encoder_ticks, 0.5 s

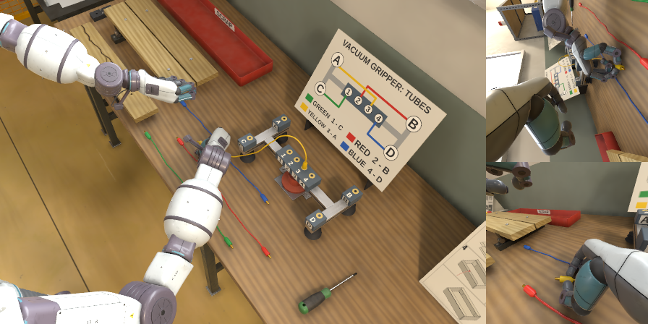R joints 44 7 -42 74 46 -50 27, 732 183 -1, -19 56 -81, 96 29 -2, 1, tips 25 42 133, 27 72 135, 8 54 93. L joints 89 65 -108 110 -27 -25 42, 753 294 194, 88 24 -41, -31 95 -10, 9, tips 24 -37 133, 26 -79 136, 8 -54 92. Torso joints 561. Camera 321 -635 1229, 32 46 -83, 82 -57 0
2544,2129,1570,2885,2569,1475,2360,1,25,42,133,27,72,135,8,54,93,3065,2788,816,3298,1737,1763,2530,9,24,-37,133,26,-79,136,8,-54,92,561

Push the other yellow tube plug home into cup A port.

2544,2128,1569,2883,2569,1476,2359,1,25,47,131,28,66,133,8,53,86,3066,2788,817,3298,1737,1763,2530,9,23,-37,133,26,-79,136,8,-55,92,561
